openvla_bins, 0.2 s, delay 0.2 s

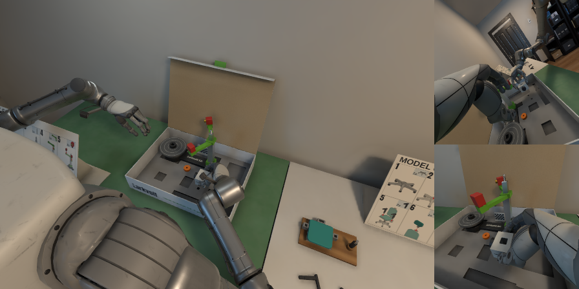R -52 130 907, -60 33 73, 40 -66 63, 46, tips 13 19 134, 26 81 135, 7 82 135, -11 45 61. L -304 -47 896, 45 74 50, -82 11 56, 50, tips 13 -18 134, 25 -84 135, 7 -84 135, -11 -43 72. Base. Camera 1678, 2 -70 -72

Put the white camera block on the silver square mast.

145 91 112 128 128 128 77 128 128 128 128 128 128 128 128 128 128 128 128 128 128 128 128 128 128 121 128 128 128 128 128 128 128 128 128 128 128 128 128 128 128
